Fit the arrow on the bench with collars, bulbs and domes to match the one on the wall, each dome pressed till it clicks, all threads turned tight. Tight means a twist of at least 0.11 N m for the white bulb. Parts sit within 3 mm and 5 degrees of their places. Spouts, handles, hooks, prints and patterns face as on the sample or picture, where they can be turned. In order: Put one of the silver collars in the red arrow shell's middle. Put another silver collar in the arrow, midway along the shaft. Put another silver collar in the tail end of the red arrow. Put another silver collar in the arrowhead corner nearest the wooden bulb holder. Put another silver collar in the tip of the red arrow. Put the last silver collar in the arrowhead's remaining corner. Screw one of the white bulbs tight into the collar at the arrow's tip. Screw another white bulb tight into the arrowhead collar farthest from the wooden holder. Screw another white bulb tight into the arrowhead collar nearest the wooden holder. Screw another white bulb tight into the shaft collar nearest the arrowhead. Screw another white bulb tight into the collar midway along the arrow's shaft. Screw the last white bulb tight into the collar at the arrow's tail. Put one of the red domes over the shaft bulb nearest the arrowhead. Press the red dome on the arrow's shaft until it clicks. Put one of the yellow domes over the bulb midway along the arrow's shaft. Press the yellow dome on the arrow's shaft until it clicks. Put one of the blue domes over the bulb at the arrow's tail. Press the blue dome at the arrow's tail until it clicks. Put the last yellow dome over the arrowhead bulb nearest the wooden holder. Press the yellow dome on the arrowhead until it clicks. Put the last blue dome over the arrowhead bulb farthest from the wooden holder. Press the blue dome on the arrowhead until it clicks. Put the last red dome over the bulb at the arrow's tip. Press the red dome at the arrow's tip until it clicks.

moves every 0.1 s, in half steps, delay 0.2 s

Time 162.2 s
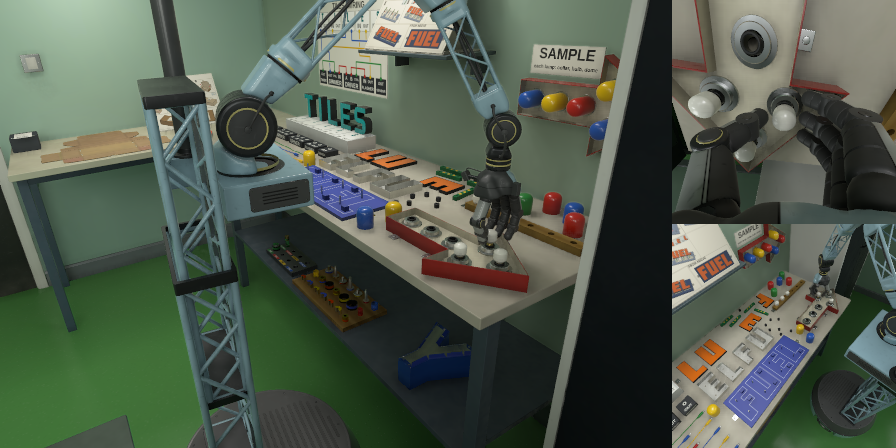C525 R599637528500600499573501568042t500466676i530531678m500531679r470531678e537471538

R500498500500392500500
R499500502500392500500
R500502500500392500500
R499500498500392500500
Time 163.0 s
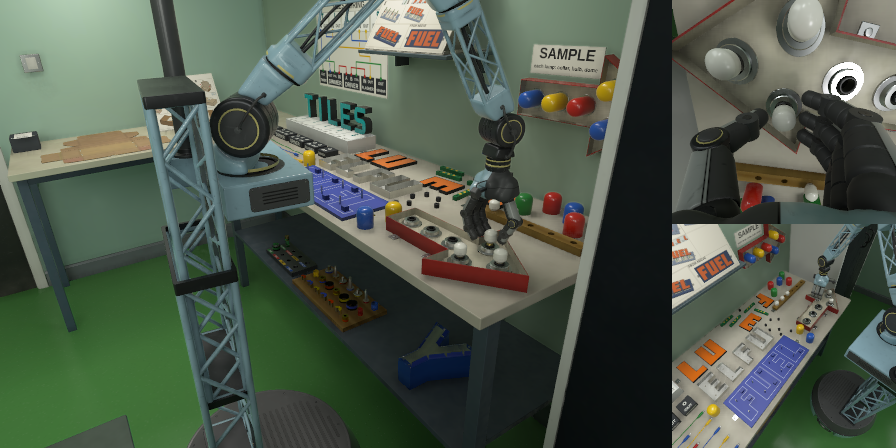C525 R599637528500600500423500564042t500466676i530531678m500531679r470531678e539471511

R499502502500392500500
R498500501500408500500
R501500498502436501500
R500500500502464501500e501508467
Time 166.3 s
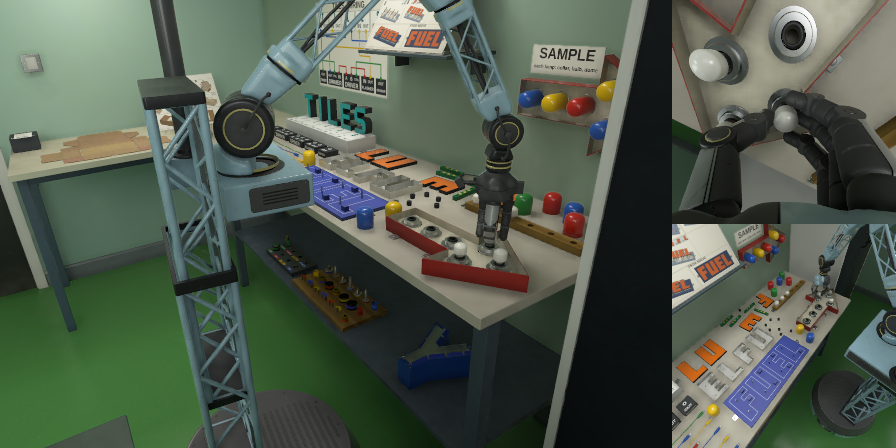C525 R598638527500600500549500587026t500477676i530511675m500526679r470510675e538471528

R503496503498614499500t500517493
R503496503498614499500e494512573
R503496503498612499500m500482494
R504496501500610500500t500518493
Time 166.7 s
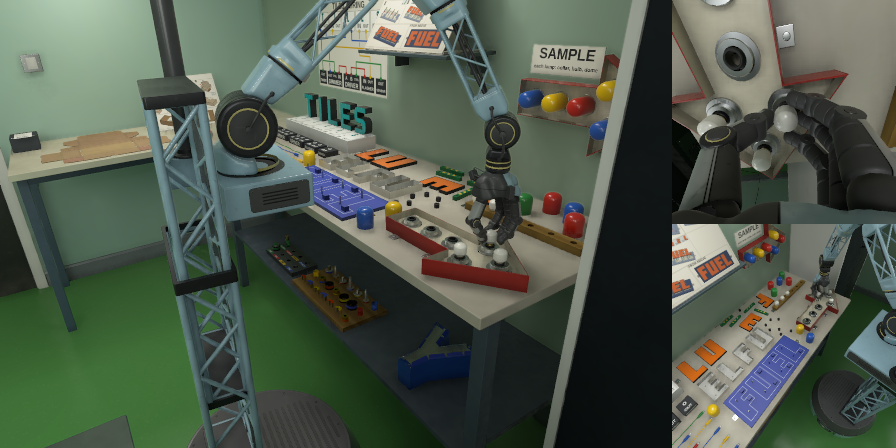C525 R598638528500600500599500512026t500477676i530511675m500526679r470511675e537473543

R504496499500608500500m500481494
R504494499498608499500
R504494499498608499500
R505494497500606500500
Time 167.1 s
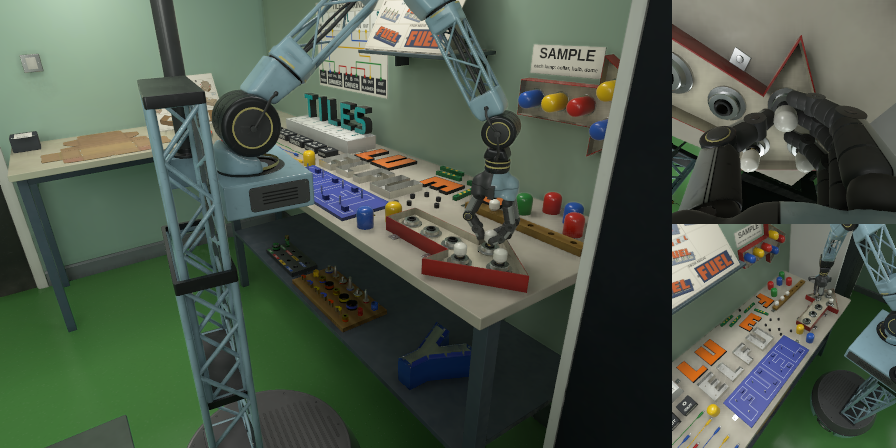C525 R598638528500600501584501446026t500477676i530511675m500526679r470511675e536475552

R503494497500604500500t500519492i500499500r500499500e494526561
R503494497498602499500
R503494497498600499500
R502494494501598498500
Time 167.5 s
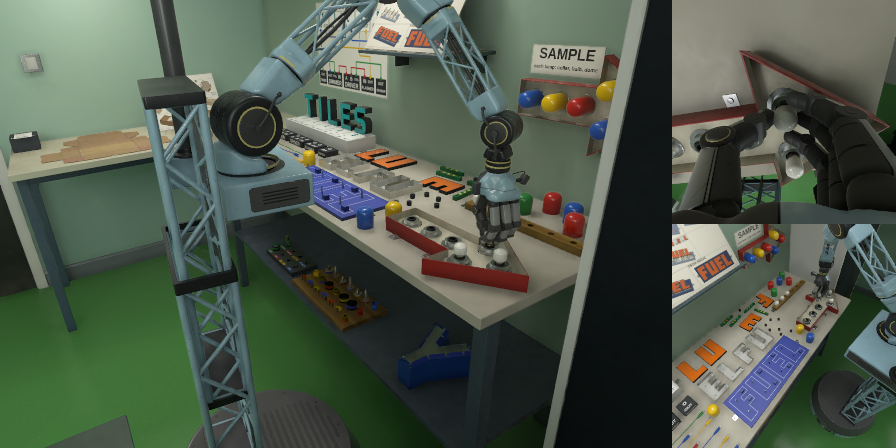C525 R598638529500600500523500403026t500477676i530511675m500526679r470511675e535480565

R502494494501596498500t500518493r500501500
R500494494500594500500e493530548
R499494496498594499500t500517494i500501501m500482495
R499494496498596499500
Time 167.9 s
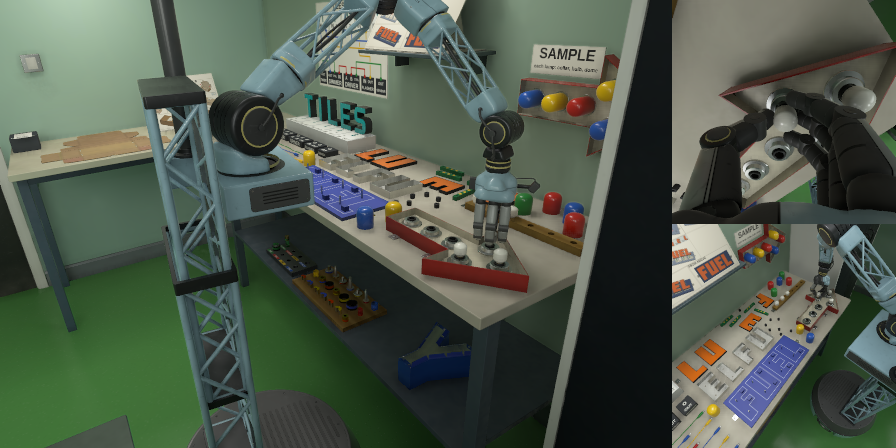C525 R599638529500600500455500411026t500477676i530511675m500526679r470511675e534486575

R497494495501594498500
R497494495501592498500t500517494m500483495r500501501
R497494495500586500500t500516494i500501500m500484495e492530535
R499494498500576500500t500515494m500485495r500502501
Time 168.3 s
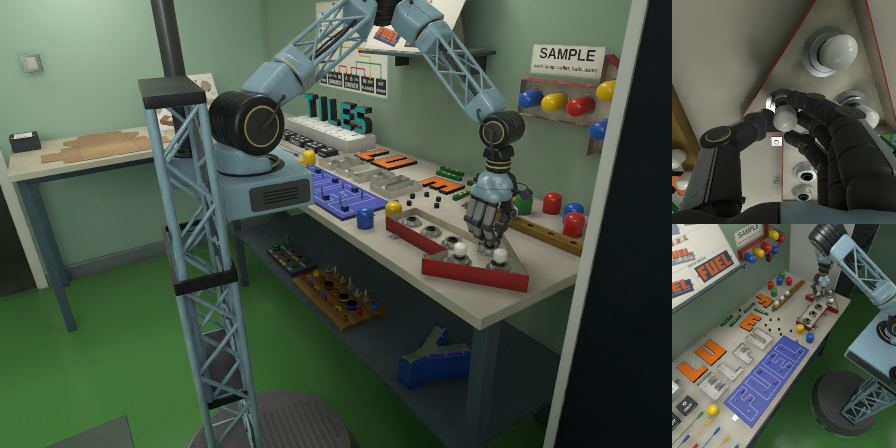C525 R599638528500600500406500467026t500476676i530512676m500525680r470512675e533494585

R499494498500562500500t500514494i500502500
R497494497500546500500t500513495
R497494497500528500500m500486495
Rt500515494m500485495
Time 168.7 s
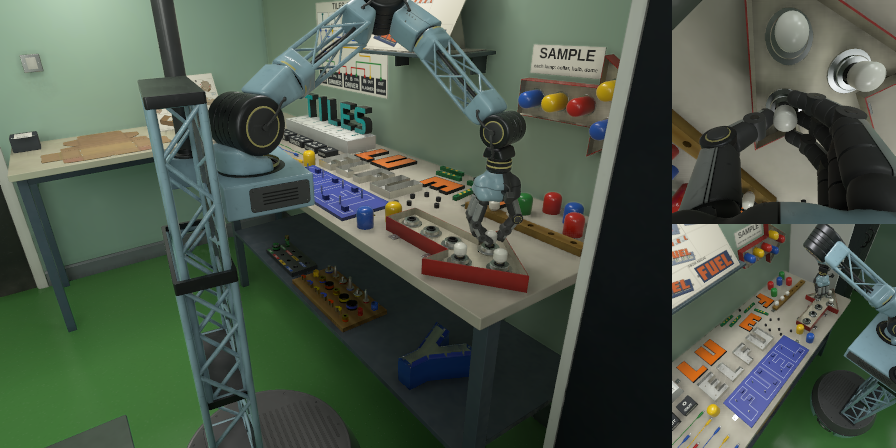C525 R599638528500600500401500512026t500476676i530513676m500525680r470513676e532499590

Rt500516494i500499500r500499500
Rm500484495
Rt500517494
Rt500508497m500492498
Rt500499500i500501500m500499500r500501500
Rm500501500
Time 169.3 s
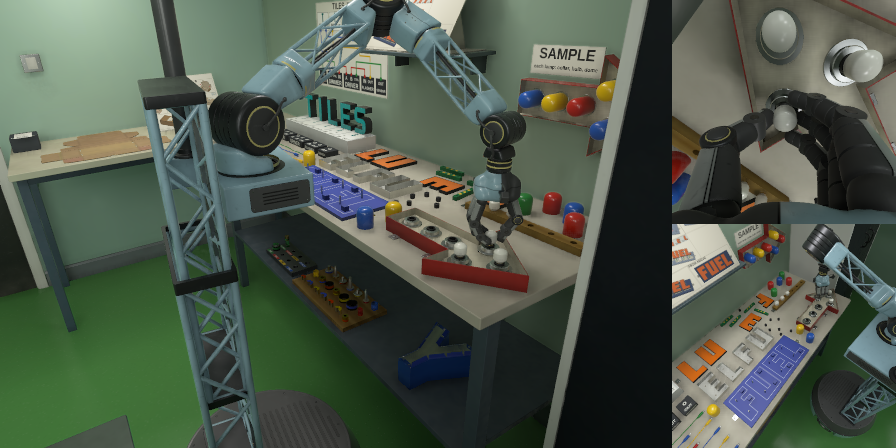C525 R599639528500600500401500517026t500476676i530513676m500525680r470512676e532499591

R498494499i500502500r500502500
Rt500500499i500502500m500501499r500502500
Ri500503500m500502499r500503500
Rt500496499i500506500m500505499r500506500
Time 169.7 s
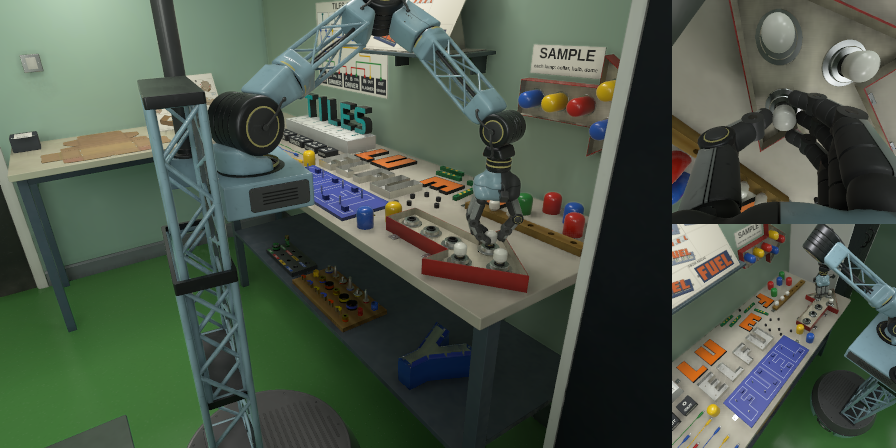C525 R599638528500600500401500517030t500473677i530514676m500526680r470514676e532499591

Rt500492499i500512501m500506499r500513501
Rt500492500i500513502r500513502
Rt500496500i500510502m500501500r500511502
Ri500506501
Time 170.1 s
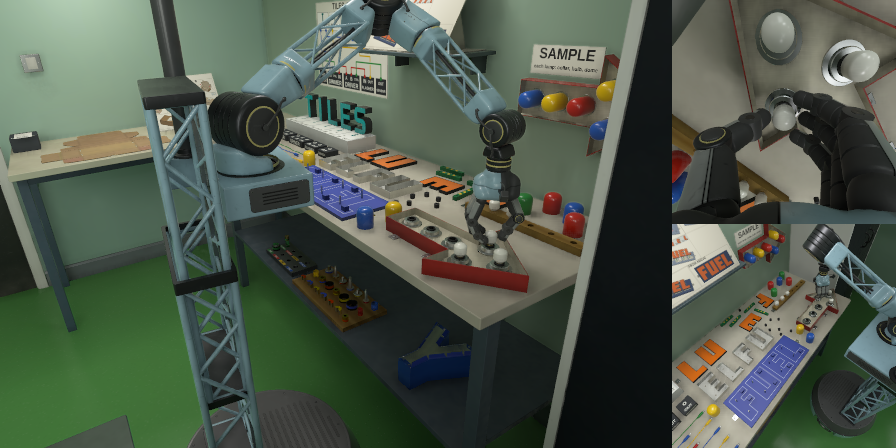C525 R599638528500600500401500517041t500467676i530524677m500532678r470525677e532499591

Rt500501500i500503501m500499500
hold
hold
R500500500500492500500
R500500500500478500500
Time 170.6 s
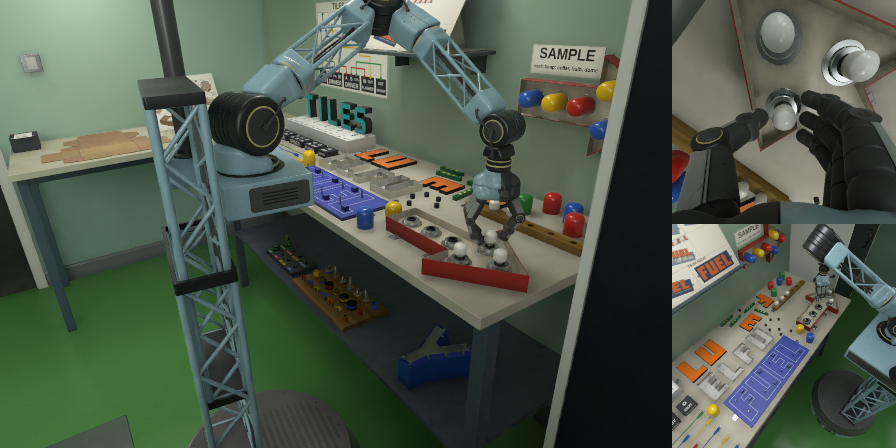C525 R599638528500600500401500517042t500466676i530530678m500531678r470530678e532499591

R501500498500454500500e501488490
R500498500500430500500
R500500500500414500500
R498500499500410500500
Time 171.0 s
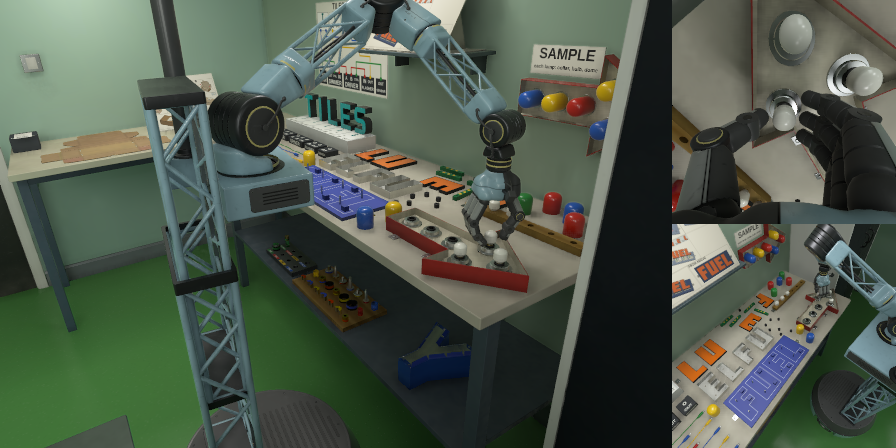C525 R599638528500600500400500493042t500467676i530531678m500531678r470530678e532497589

R498500499500410500500e505470468
R499498502500408500500
R500500500500406500500
R501500498500406500500
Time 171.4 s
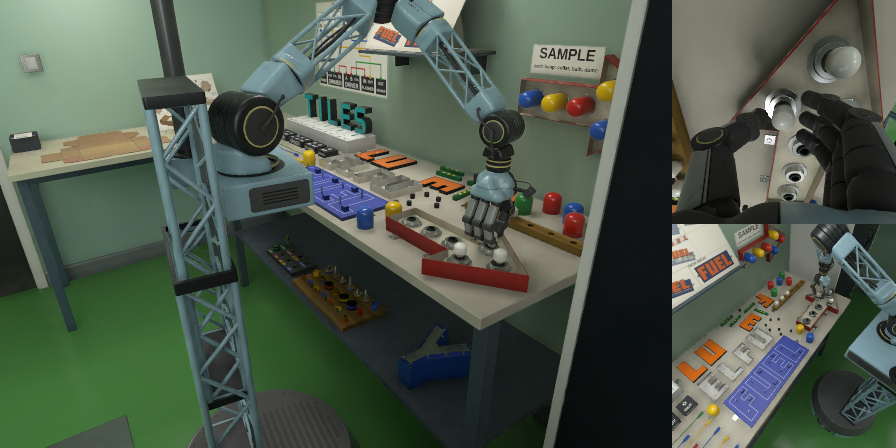C525 R598638528500600500432500427041t500467676i530531678m500531678r470530678e533489581

R501498498500406500500e503474459
R500498500500406500500
R499500502499404502500
R500498500499404502500
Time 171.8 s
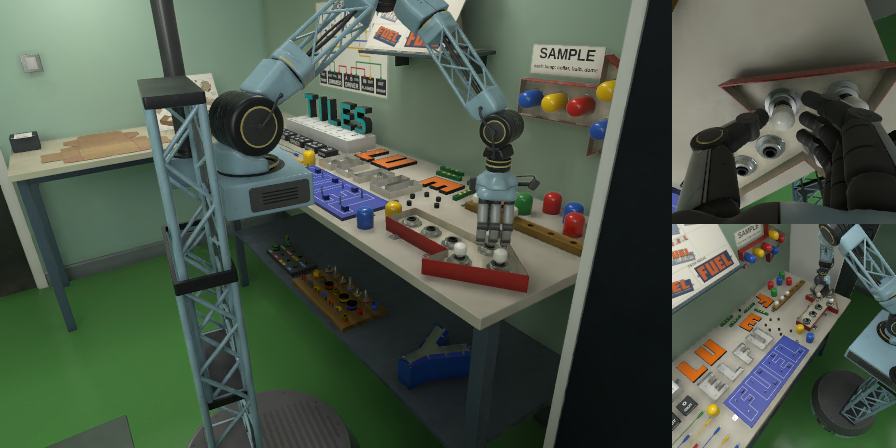C525 R598638528500600500495500400041t500467676i530531678m500531678r470530678e534483571

R501500498502400501500
R500500500502398501500
R501500498500398500500e506478450
R500498500500398500500
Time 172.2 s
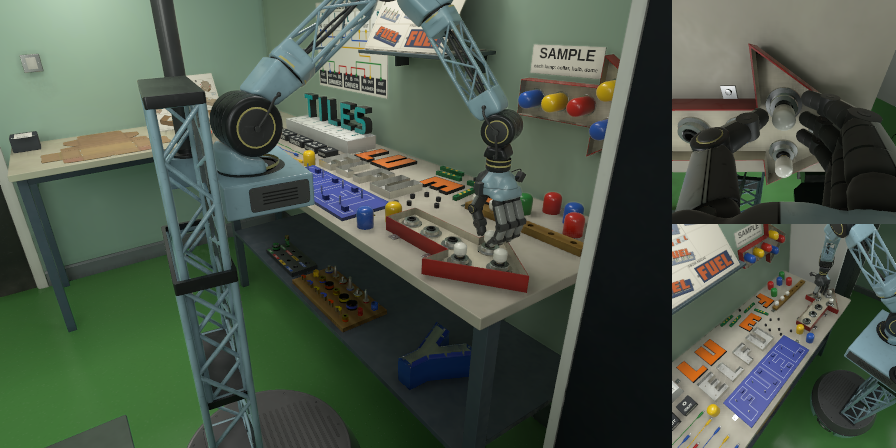C525 R599638528500600500555500417041t500467676i530531678m500531678r470530678e535479563

R499500502500396500500
R500500500502394501500
R501500498501392502500
R500500500499392502500
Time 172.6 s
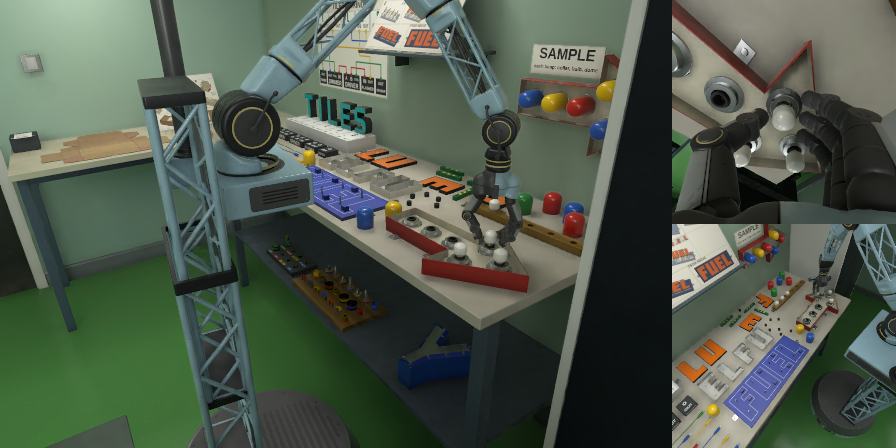C525 R599638528500600500598500478041t500467676i530531678m500531678r470530678e536474552

R499498502500392500500e501490451
R498498499500392500500
R499500498500392500500
R500500500502392501500
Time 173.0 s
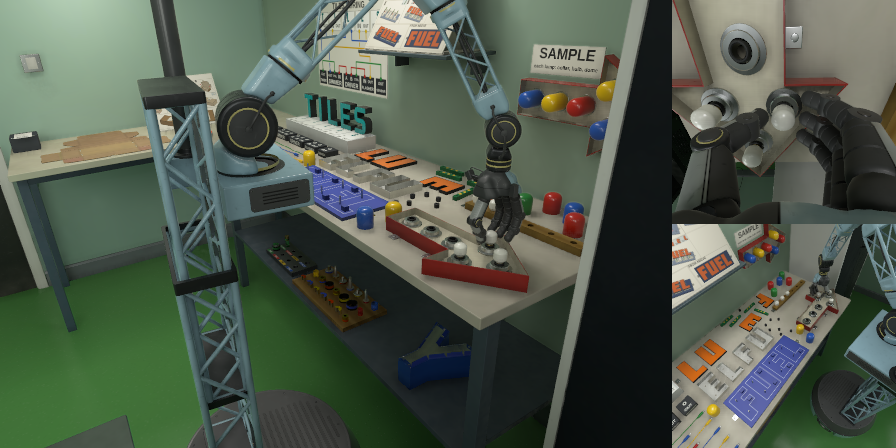C525 R598638528500600500578500563041t500467676i530531678m500531678r470530678e537471537

R500500500502392501500
R500500500500392500500
R500500500500392500500e504500454
R499500502500392500500
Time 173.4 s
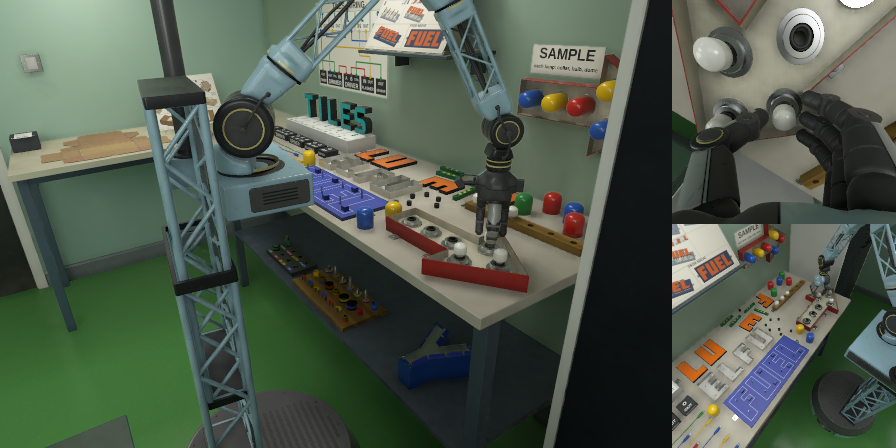C525 R599638528500600500509500600041t500467676i530531678m500531678r470530678e538470524

R500500500500392500500
R500500500500392500500
R500500500502392501500
R500500500502392501500
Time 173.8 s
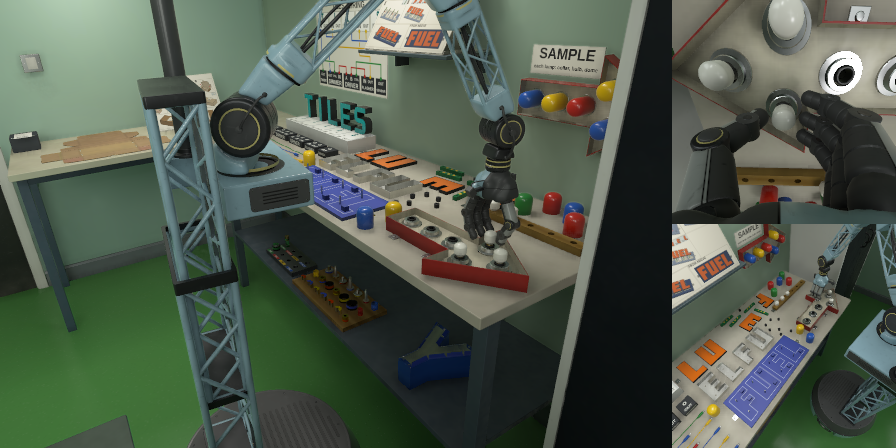C525 R599638528500600499442501582041t500467676i530531678m500531678r470530678e538471517

R500500500500392500500
R500500500500394500500e501512451
R500500500500414500500
R500500500500442500500e500510461
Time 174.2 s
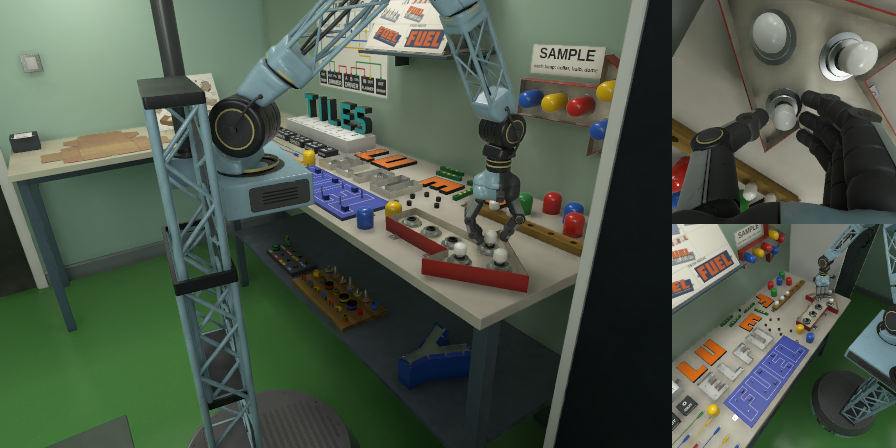C525 R599638528500600500400500506041t500467676i530531678m500531678r470530678e539473502

R498500499500470500500
R498500499500488500500
hold
hold
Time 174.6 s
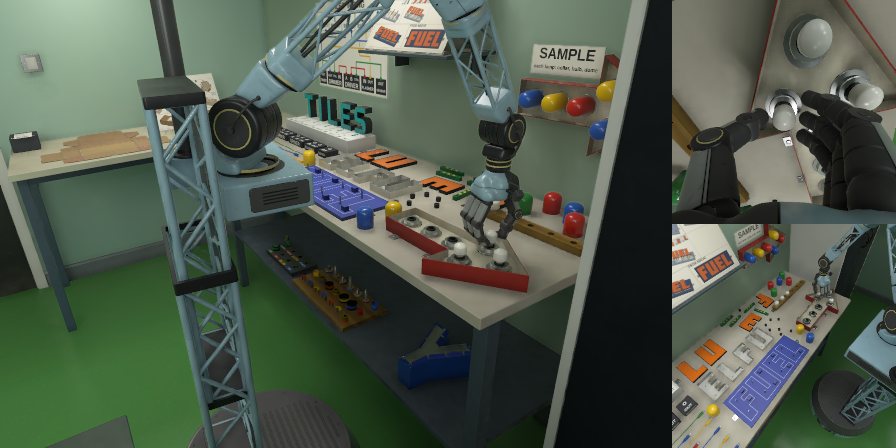C525 R599638528500600500403500477041t500467676i530531678m500531678r470530678e539475496

Rt500501500i500499500m500499500
Rt500504500i500495500m500495500r500496500
Rt500508500i500492500m500492500r500493500
Rt500511500i500490500m500489500r500490500
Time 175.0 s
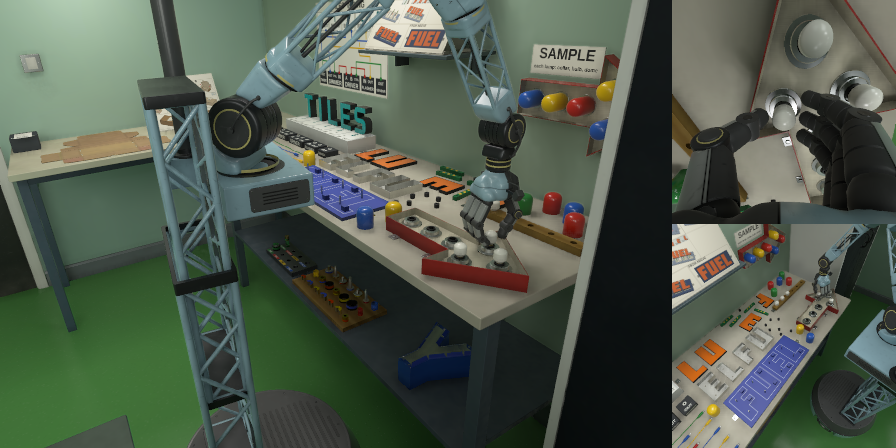C525 R599638528500600500403500477039t500468676i530529678m500530678r470530678e539474496

Rt500505500i500495500m500494500r500496500
Rt500500499i500495500m500499499r500495500
Rt500503499i500499500m500496499r500499500
Rt500513496i500495498m500492497r500495498
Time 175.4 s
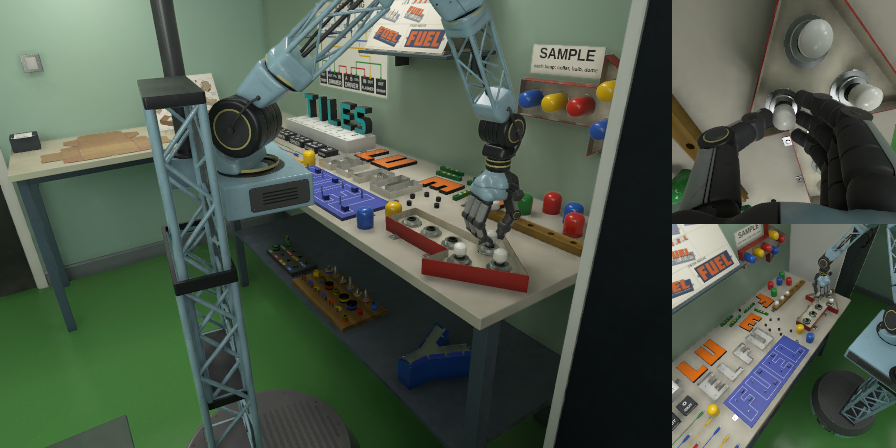C525 R599638528500600500403500477029t500473676i530520678m500525679r470521678e539474496

Rt500521492i500491496m500487496r500492497
Rt500525490i500489496m500484495r500490496
hold
R496500499500512500500m500482495
R496500499500528500500m500481494r500498500
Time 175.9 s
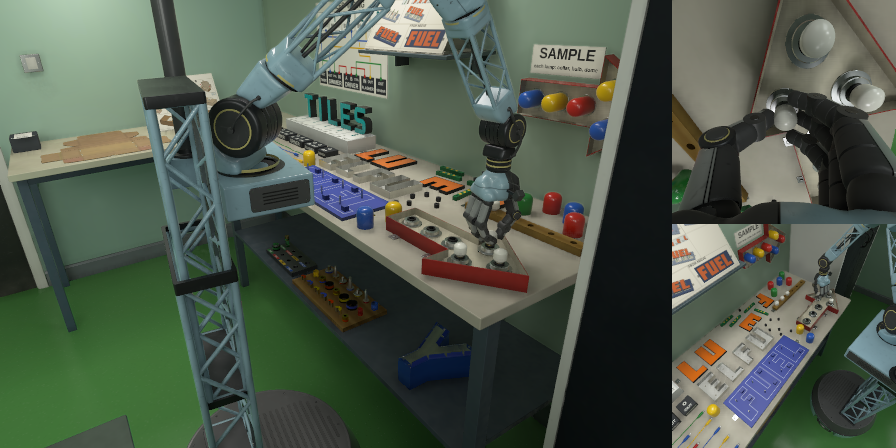C525 R599638528500600500403500477026t500477675i530510674m500526679r470512674e539475496

R496500499500556500500
R496500501500586500500t500521491
R496498501500604500500
R496498501500608500500
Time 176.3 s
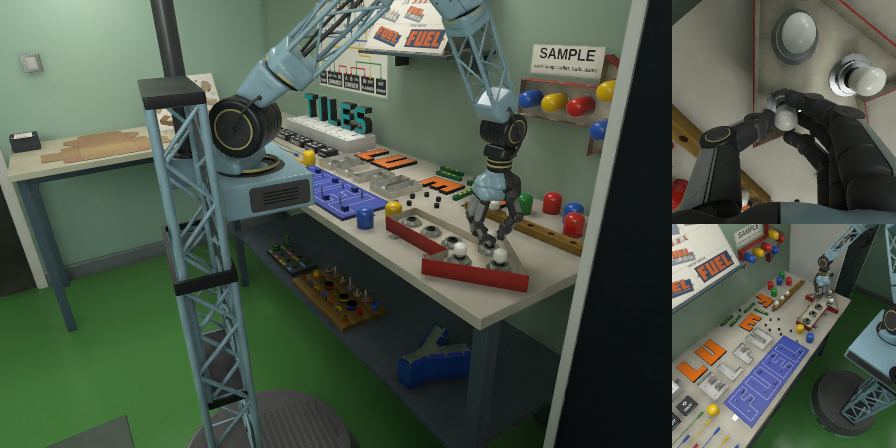C525 R599638528500600500401500516025t500477675i530509674m500526679r470510674e539473501

R496498501500608500500
R495498503498608499500t500520492
R497498503498608499500
R497498503498608499500
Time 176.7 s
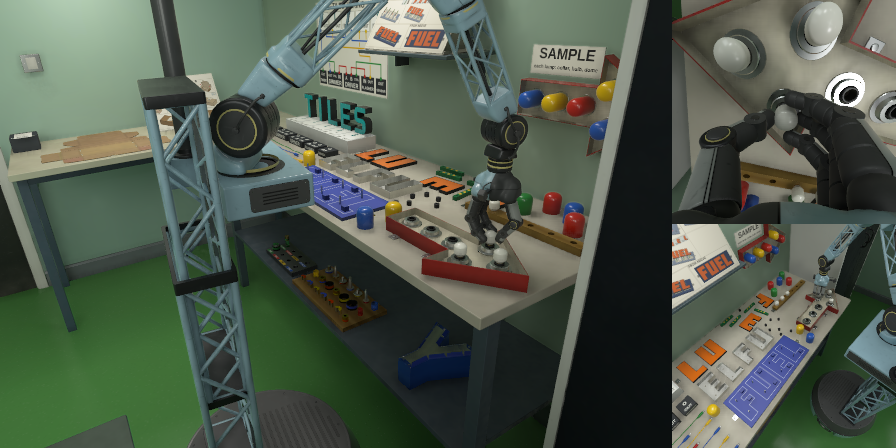C525 R599638527499600500441499581026t500477675i530509674m500526679r470510674e539471512

R497498503500608500500e495494565
R499498504498610499500
R499498504498610499500
R501498504498608499500t500519492i500501500m500482494r500501500
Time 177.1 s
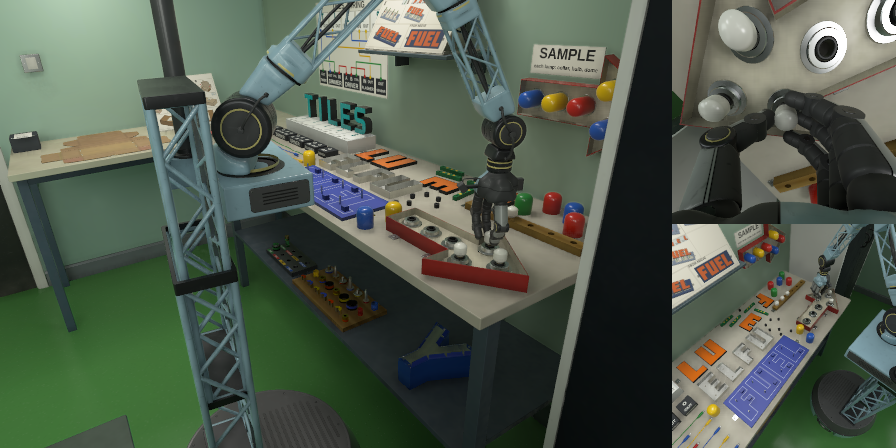C525 R599638527499600501506499600026t500477675i530509674m500526679r470510674e538471521

R501498504498608499500
R503496505498608499500t500518493
R503496503498608499500
R503496503500608500500t500519492m500481494
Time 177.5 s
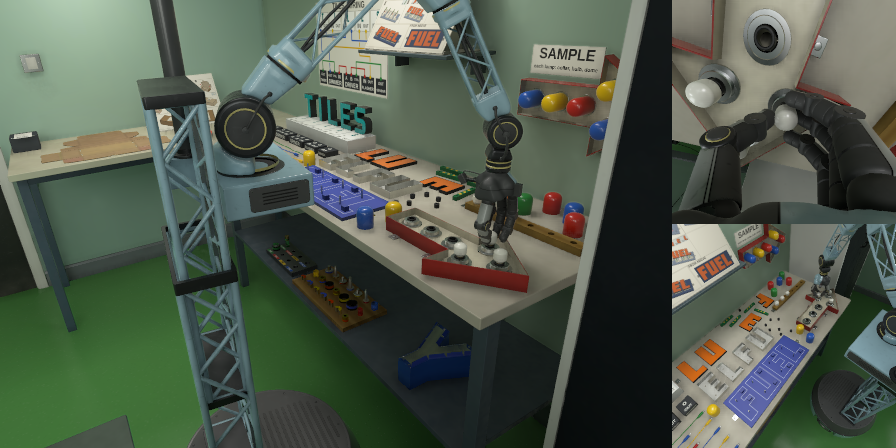C525 R598638528500600500581500558026t500477675i530510674m500526679r470511674e537471536

R504496501500608500500
R504496501498608499500t500520492i500499500r500499500
R504496501498610499500e494516569
R504496499498610499500
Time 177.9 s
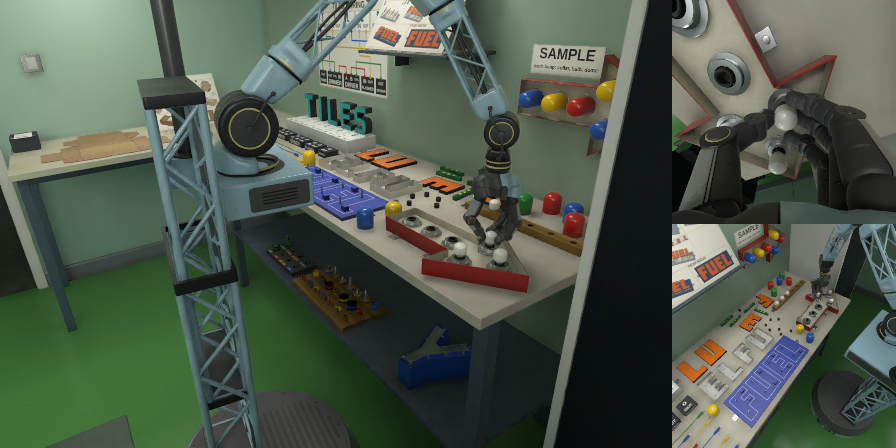C525 R598638528499600501600501494026t500477675i530510674m500526679r470511674e537473543

R504496499500608500500
R505496497501604498500
R503496497498604499500t500518493r500501501
R504494495498604499500e493528562
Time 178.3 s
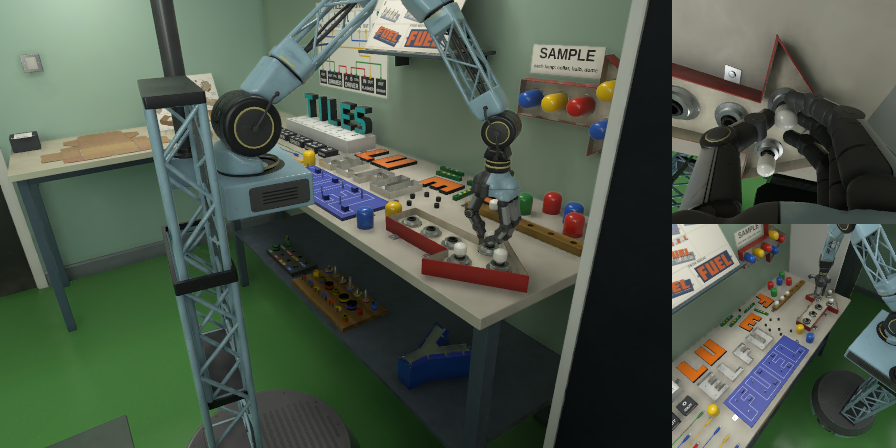C525 R598638529500600501566501425026t500477676i530509674m500526679r470510674e536476556

R504494495500604500500
R507496498501602498500t500517493i500501501m500483495
R511496497499600498500t500516494r500501500
R514494495499600498500i500503501m500487496
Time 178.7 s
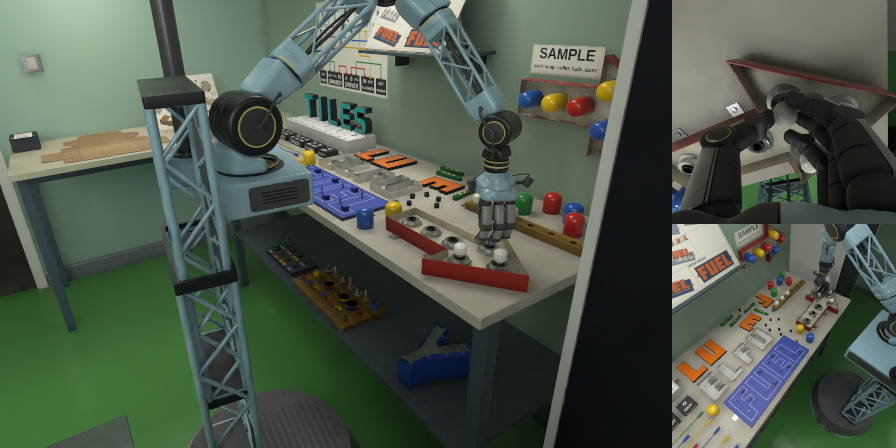C525 R597638529499600501498501400024t500477676i530509674m500524678r470511675e535481568

R512496493499598498500r500502500e495534548
R507498489500598500500t500514495i500504502m500486496e494536550
R508496488499598498500m500487497
R506498487498590499500t500513495i500504502m500487496r500501501
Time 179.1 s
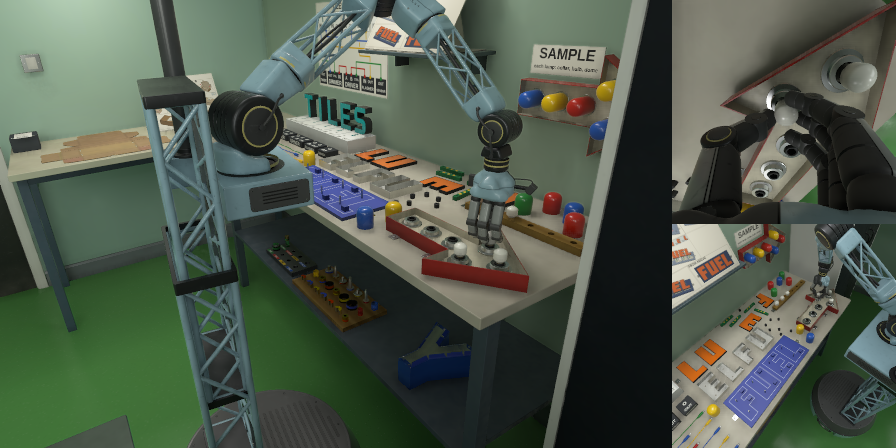C525 R598638530500600501429500430024t500479675i530508674m500526679r470513675e533489581

R504498485498580499500t500512495
R502498486498562499500i500504501m500487496
R500498485498546499500t500511496m500488497r500501500
R498498485500528500500i500505501
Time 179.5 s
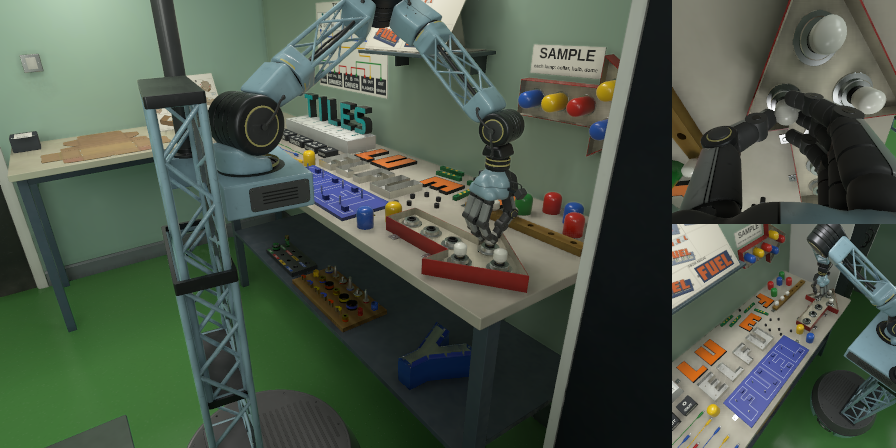C525 R599638530500600500404500473023t500479675i530509675m500525679r470514676e532493586

Ri500503501
Rt500512495i500499500
R498500485498504499500t500513495i500499500m500487496r500499500
Rt500514495
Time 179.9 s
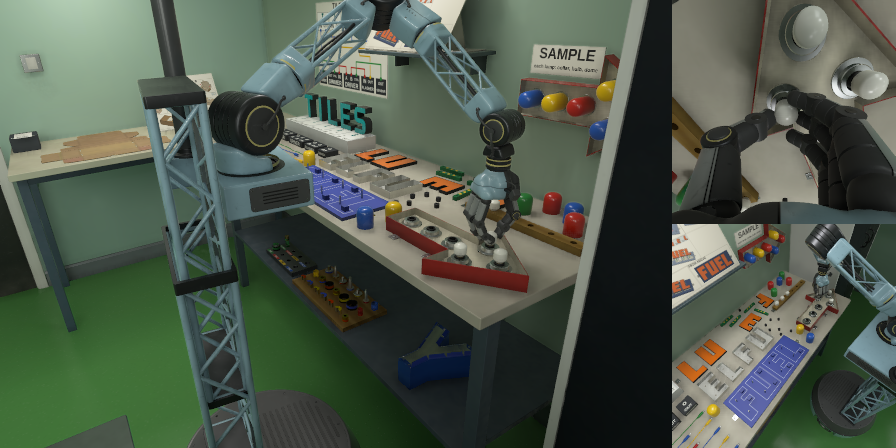C525 R599638530500600501401500487024t500478675i530513676m500525679r470515676e532495588

Rm500486496
R496500484500504500500t500523490i500495498m500481494r500494498
R496498484500506500500t500527487i500492497m500479493r500492497
R496498484498516499500t500529486i500491496m500477492r500492496
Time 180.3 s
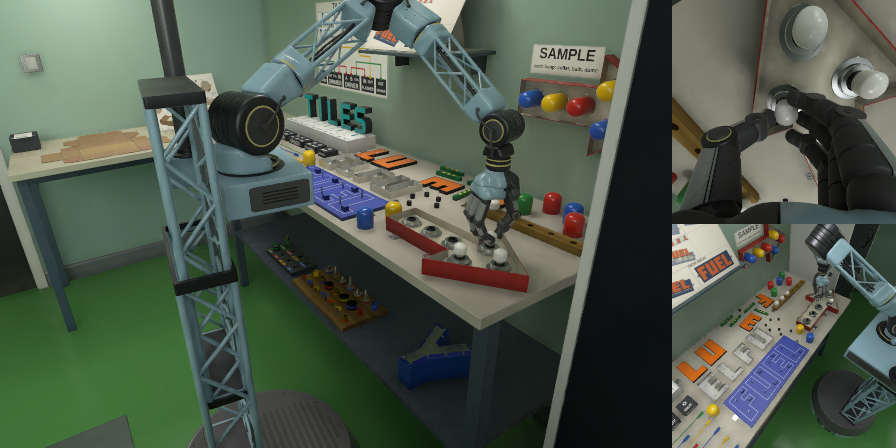C525 R599638530500600500401500488024t500479675i530512676m500525679r470514676e532495588

R496498484498528499500i500493497r500495498e499514512
R494498484498534499500
R494498484500534500500
R492498483500526500500
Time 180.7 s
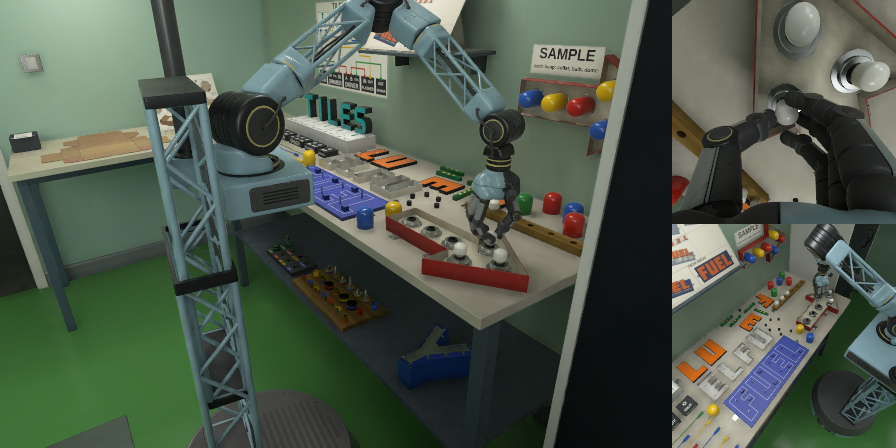C525 R599638530500600500400500499022t500480675i530509675m500525679r470505672e532496589

R492498483
hold
hold
Rt500518492i500497498m500485495
Rt500504498i500499499m500496499
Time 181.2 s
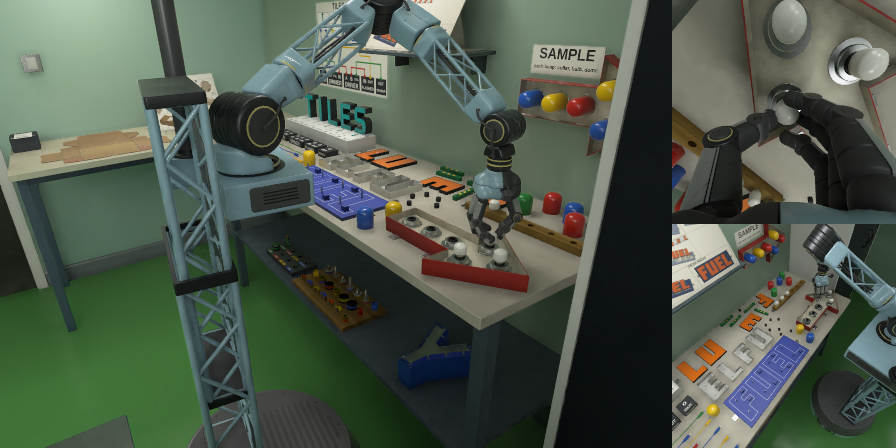C525 R600638530500600501400500510022t500481675i530508674m500526679r470505672e532498590

Rt500499500i500501500m500501500
Rr500501500
Rt500501499i500502500m500501500r500502500
Rt500502499i500502500
Rt500500499i500504501m500504500r500504501
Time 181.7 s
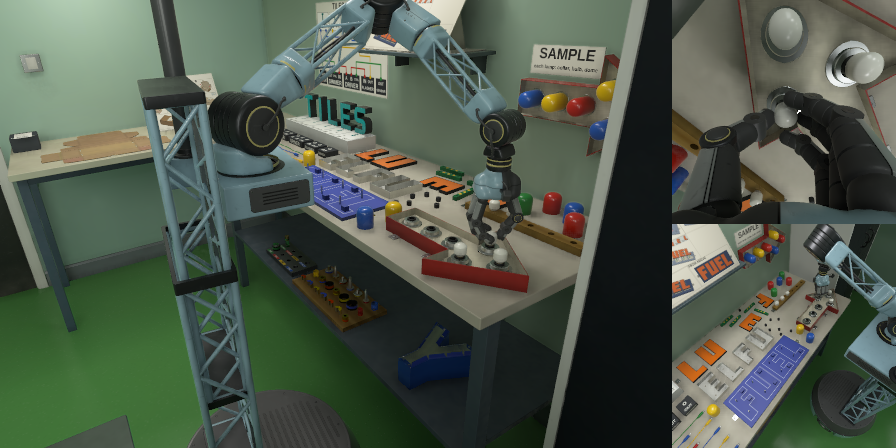C525 R599638529500600501401500512028t500476676i530508674m500527680r470505672e532498590

Rt500495499i500513502m500505499r500514503
R496500499t500490499i500519503m500507499r500520504
Rt500488500i500517503m500504499r500519504
Rt500493500i500511502m500501499r500513503
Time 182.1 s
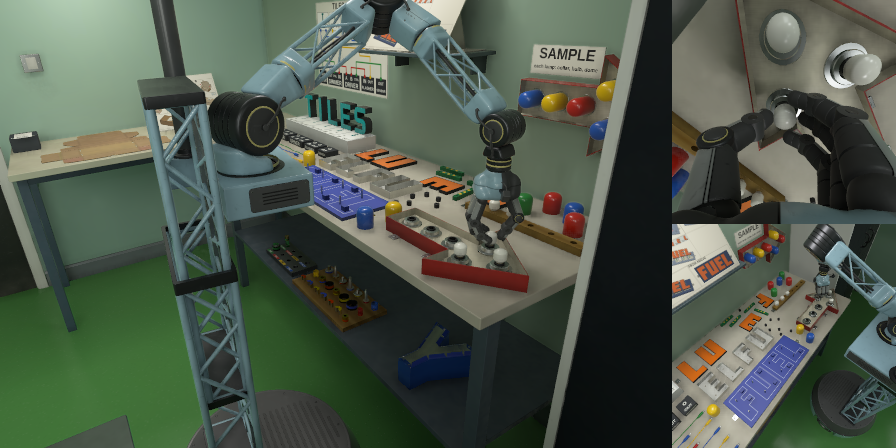C525 R599638528500600500401500513035t500473675i530516675m500531679r470513674e532498590

R501500498t500498501i500506501r500507502
Rm500498500r500504501
hold
R500496500t500501500
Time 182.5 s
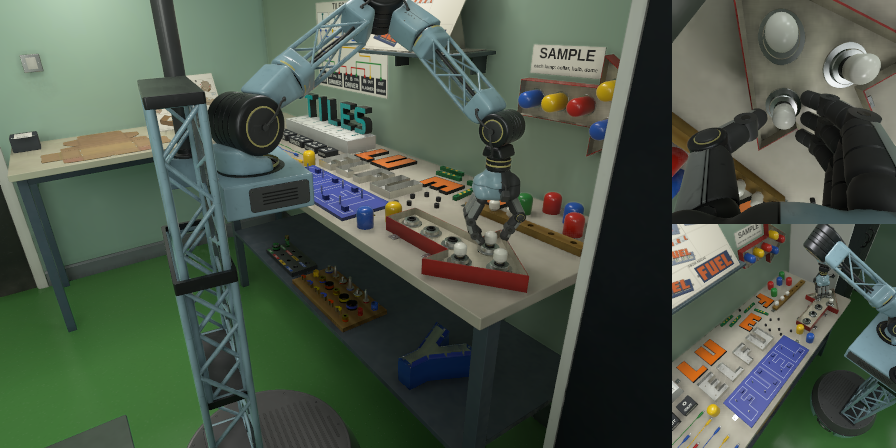C525 R599638528500600500401500513045t500465676i530530678m500533678r470530678e532498590

R500488500m500499500
R501478502500492500500
R507464512500476500500
R515456523500458500500
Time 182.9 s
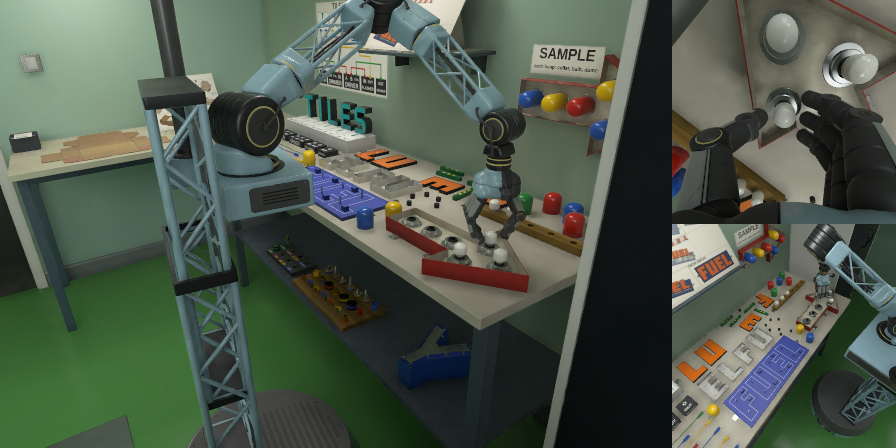C525 R599635528500600500401500511043t500466676i530531678m500532678r470531678e531496590

R522466533500436500500e483472495
R526482540500420500500e491480493
R529494545500412500500
R529498547500410500500
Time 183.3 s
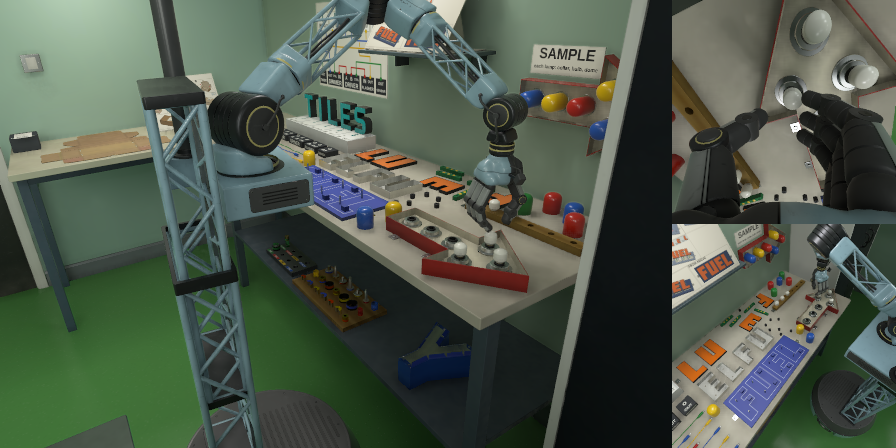C525 R602629533500600500403500476043t500466676i530531678m500532678r470531678e528491589

R529500545500410500500
R531500546500410500500
R530500548500410500500e505490483
R529500547500410500500e507494483
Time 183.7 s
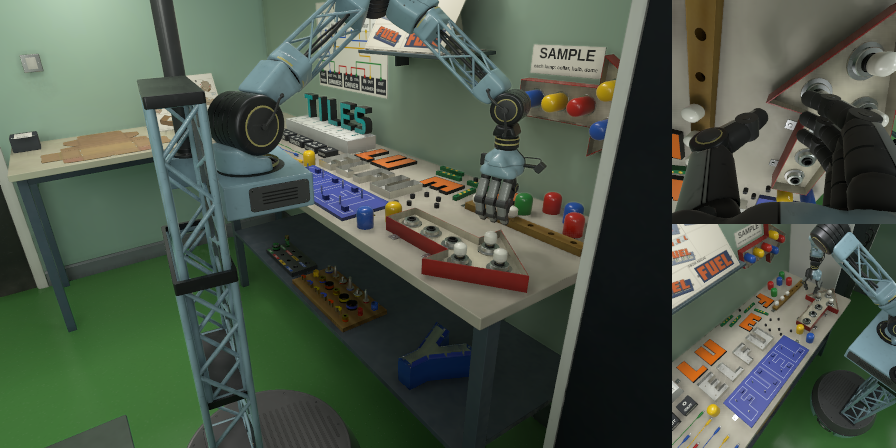C525 R608628543500600500438500421043t500466676i530531678m500532678r470531678e528488585

R529498547500408500500e509494482
R529498545502408501500e510492478
R529500545502410501500
R529500545502410501500
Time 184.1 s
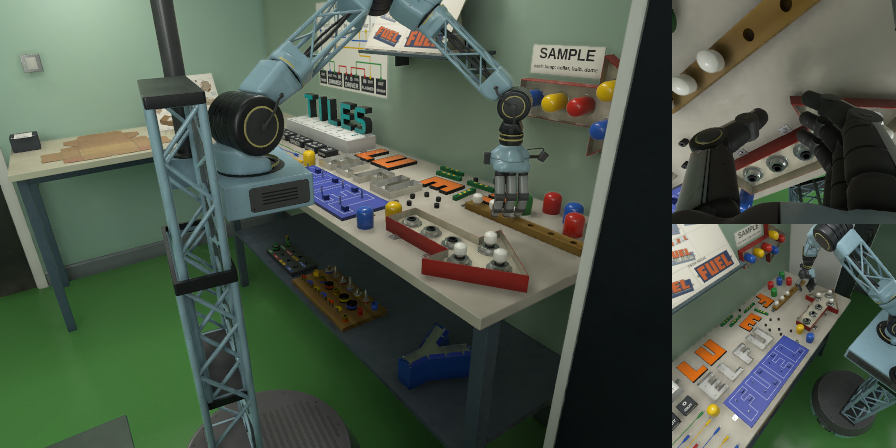C525 R615628555500600500510500400043t500466676i530531678m500532678r470531678e530486581

R530500548500410500500
R531500546500410500500
R529500547502410501500
R529500545502410501500
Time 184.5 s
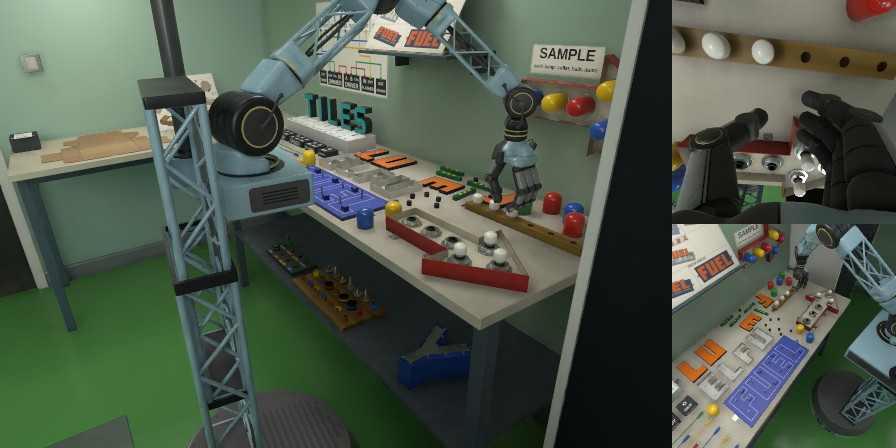C525 R622628565500600499569500428043t500466676i530531678m500532678r470531678e533486576

R529500545502410499500e517508482
R527504547502412499500
R526510542500418500500
R523514535500428500500
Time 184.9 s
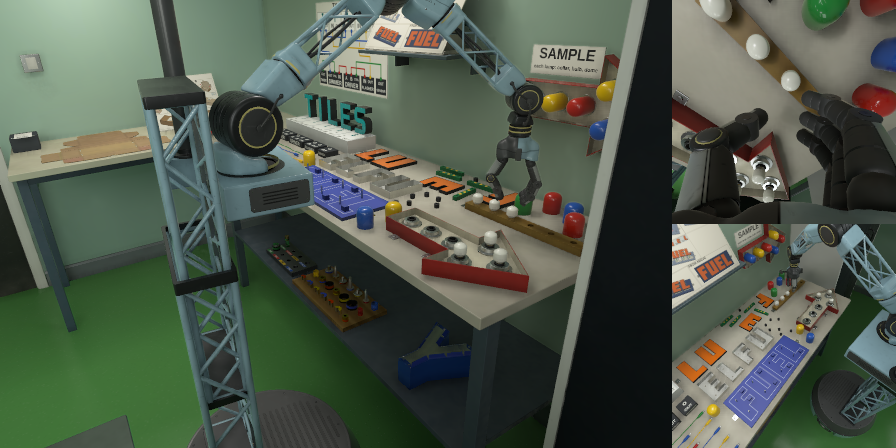C525 R627628573500600500598500478043t500466676i530531678m500532678r470531678e536487573

R518518524500450500500
R508518515500470500500
R502514507
R501508502
